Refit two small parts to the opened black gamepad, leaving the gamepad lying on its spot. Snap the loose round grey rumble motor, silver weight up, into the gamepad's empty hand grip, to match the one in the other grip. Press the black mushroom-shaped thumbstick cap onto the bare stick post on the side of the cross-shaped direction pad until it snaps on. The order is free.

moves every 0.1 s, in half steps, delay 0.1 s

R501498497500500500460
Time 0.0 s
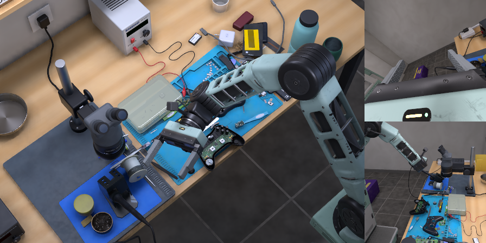C561 R487853411448507415425543550110e570785439

R503504501503504497460
R505514506506510493460
R509530516513522485500
R513550525518534477460
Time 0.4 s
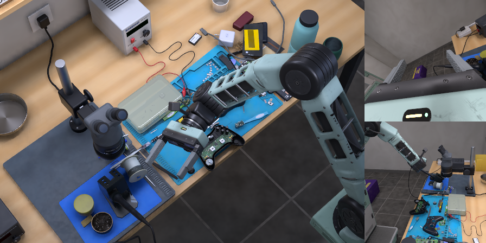C561 R487855412444511418429544554087e571784439

R519564533522540471460
R522570539524542470500
R522570540526542469500
R525570541526544469500
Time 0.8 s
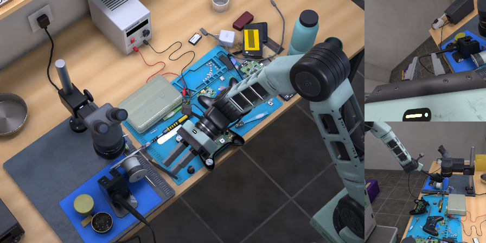C561 R491868419428535440457545578032e575777434

R525570541525544467500
R528572542525544467500
R528570542526544469500
R531570541526544469500
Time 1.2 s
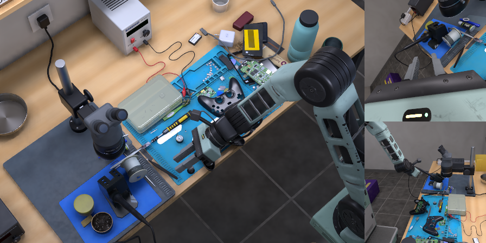C561 R496883429425560471493536593032e576773428

R531568541525544467500
R533568540525542467500
R532568538524542470500
R529566535523540472500e408526416
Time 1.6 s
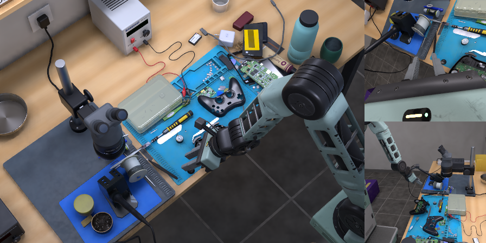C561 R503898437437578505529518594032e569773421

R522562530520532476500e405536413
R514554522514522483500e415544426
R508546512509514491500e433544449
R502540504e447542464
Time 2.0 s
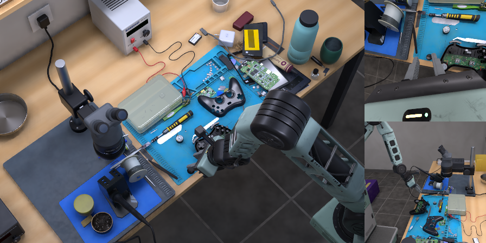C561 R508911443452584525549502587032e551779406

R498528501e463532477
R499516498e475522483
R499508498
hold
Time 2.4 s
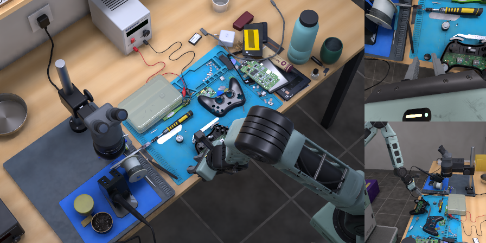C561 R508916443453584527550500587032e543786401

hold
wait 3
R501496497
hold
hold
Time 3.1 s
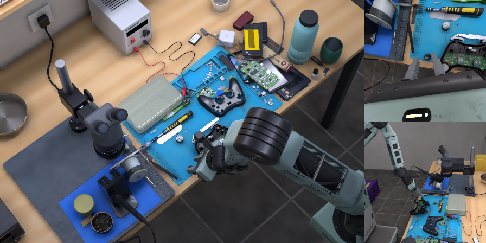C561 R507916443453584527550500587032e542786400

hold
R498512501e486514493
R495524504e472530486
R492530506e465538481
R492526506e468536482
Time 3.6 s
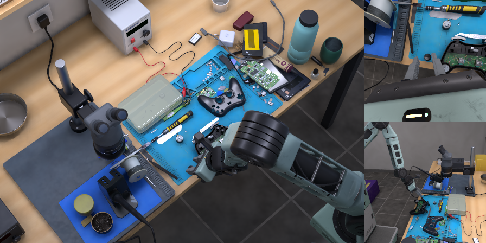C561 R507919444453584527550500587032e540789399

R493522503e476530485
R493516503e481524487
R496508502e487516486
R498502501e492510488
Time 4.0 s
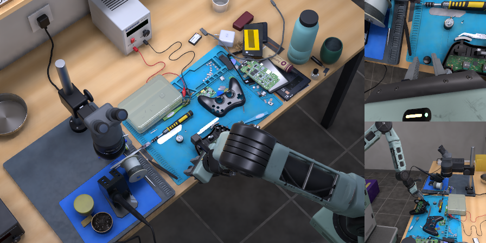C561 R505924445453584527550500587032e534796396

hold
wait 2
R501498497500500500468
hold
hold
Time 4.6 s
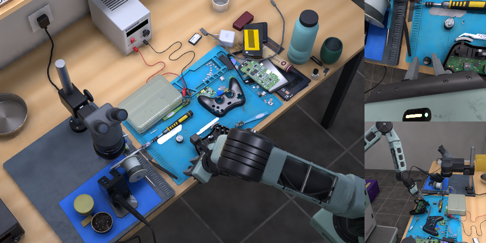C561 R505924445453584527550500587032e534797394

hold
hold
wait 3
R500486500
R500470500
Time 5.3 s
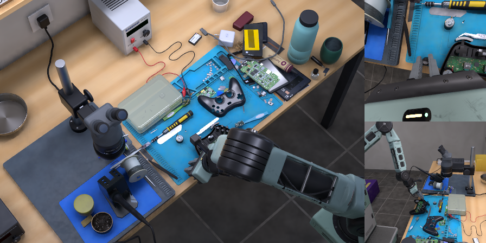C561 R505924445453584527550500587016e534797394

R502450499
R507442501500502500500
R522444514500506500500
R537458529500512500500
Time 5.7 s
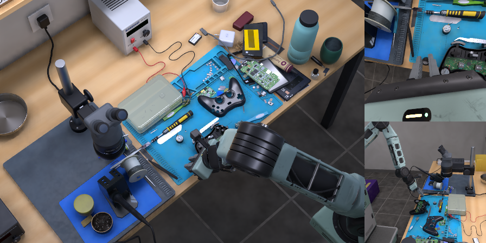C561 R505916445453584527550500586016e539789394

R553476546500516500500
R565488557500518500500
R562498551500518500500
R549504537500514500500
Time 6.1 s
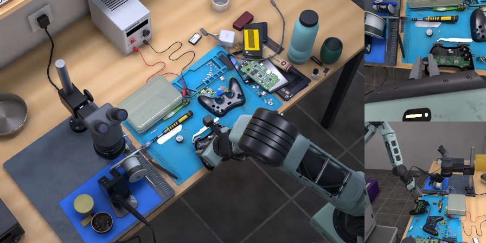C561 R515910454456584531559501581016e545783399

R530508524500510500500
R515510513
R505508502
R502506499
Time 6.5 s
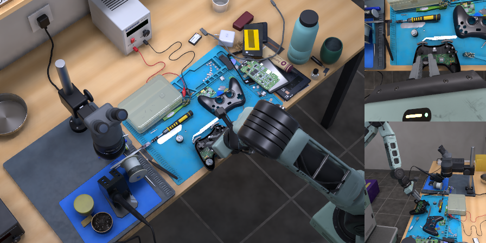C561 R522911460458584534565501576016e545785403

hold
hold
hold
R499502498
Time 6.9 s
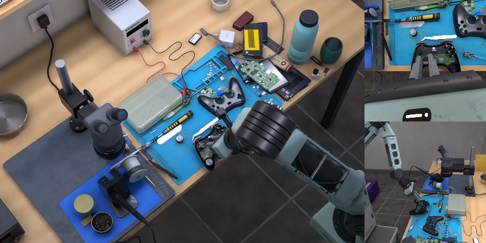C561 R522912460459584534565501576016e544786403

R500508500
R500510500
R500510500
R500510500
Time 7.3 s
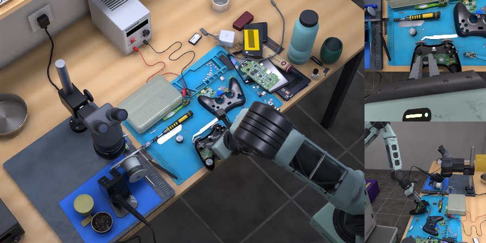C561 R522914460458584534565501576016e543787404

R500510500
R500508500
R500506500
R500506500
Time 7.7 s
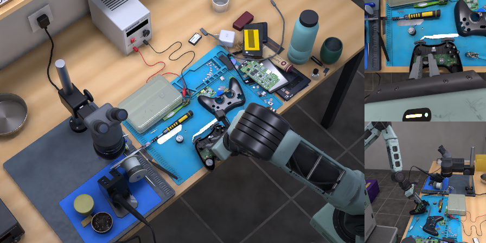C561 R522916461458584535565501576016e541789404

R501508497
R500510496499500498500
R500510496
hold
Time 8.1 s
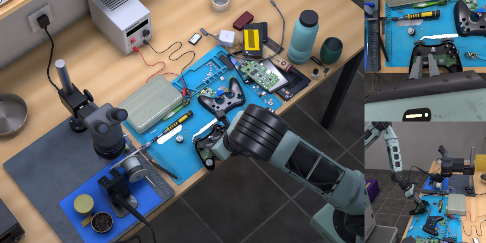C561 R522916461459584535565500576016e541790404

hold
hold
hold
hold
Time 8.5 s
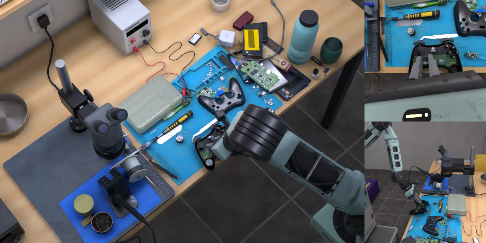C561 R522917461459584535565500576016e541790404

R500506496
hold
R498504496
R499500498
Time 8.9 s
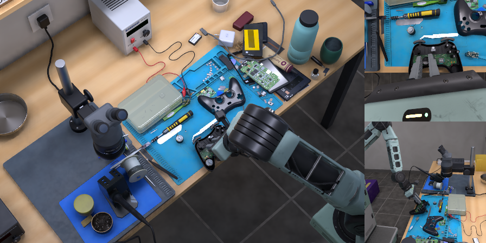C561 R522917461459584535565500576016e541790404

R501494497
R501494497
R501494497
R502494499
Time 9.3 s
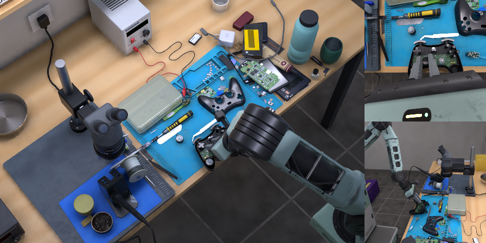C561 R522917460459584534565500576016e541790404

hold
hold
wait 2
R499496498500500500518
hold
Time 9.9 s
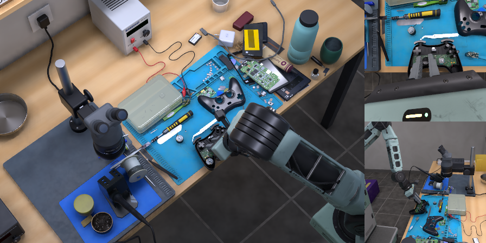C561 R522916461459584534565501576016e541789404

hold
R502498499
hold
hold
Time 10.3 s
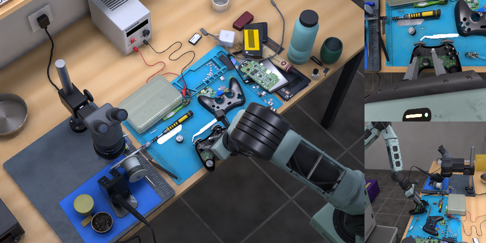C561 R522916461459585534565501576034e541789404

hold
hold
hold
hold
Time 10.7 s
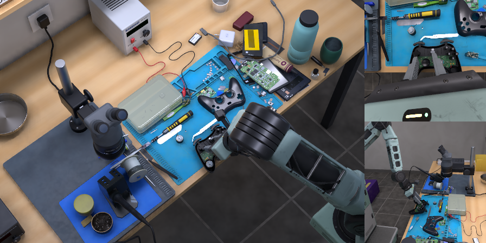C561 R522916461459585534565501576034e541789404

R501488497
R499478498
R497476499
R490480502
R472488510503498501500
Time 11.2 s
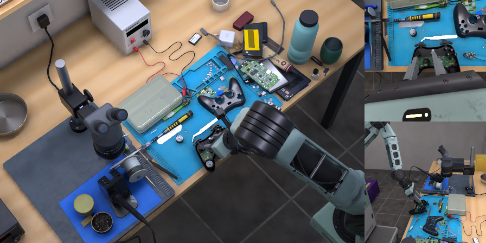C561 R522913461459584534565501576034e544786404

R449494518503496501500
R430500525500494500500
R419498529500494500500
R427504528503496501500
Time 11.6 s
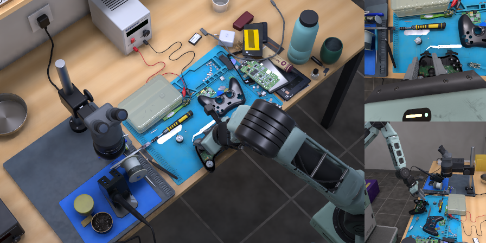C561 R512912464458584534563500578034e544787406

R445512520503496501500
R468518512
R483516505
R494512501
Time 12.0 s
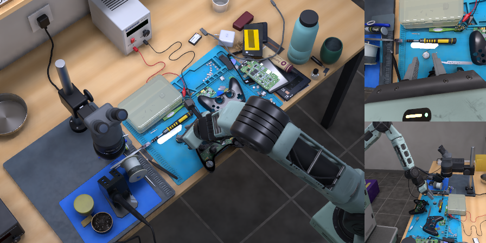C561 R500914469457584534561500579034e542791410

R499508498
hold
hold
hold
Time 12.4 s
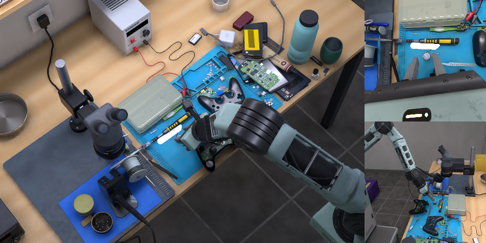C561 R499917469457584534561500579034e540793410

R496510502
R494522505
R490528507
R490528507
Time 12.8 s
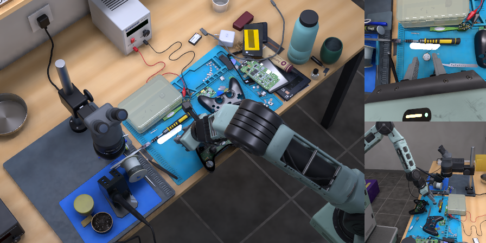C561 R499919470457584534561500579034e538796410

R492522506
R494516505
R495508502
hold
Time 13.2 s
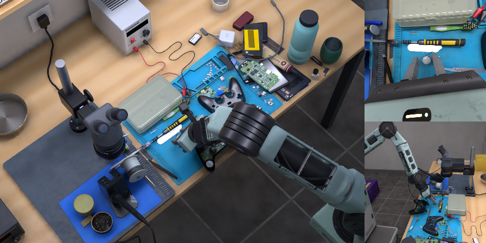C561 R497924471457584534561500579034e536801412

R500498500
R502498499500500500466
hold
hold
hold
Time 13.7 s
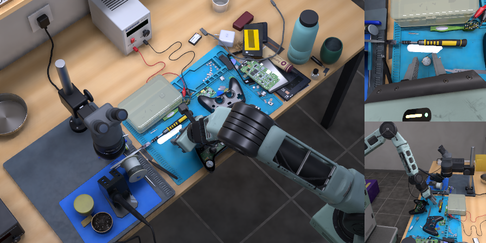C561 R496925472457584533561500579033e536801412

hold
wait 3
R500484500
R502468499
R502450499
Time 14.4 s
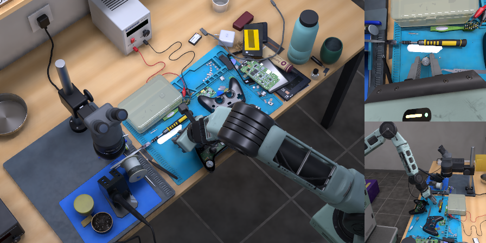C561 R496924472457584533561500579023e536801412

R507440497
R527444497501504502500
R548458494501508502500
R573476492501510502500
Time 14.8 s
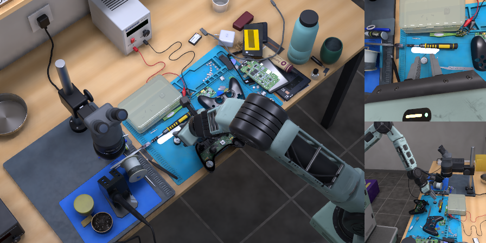C561 R499913472457583534562500579023e542791411

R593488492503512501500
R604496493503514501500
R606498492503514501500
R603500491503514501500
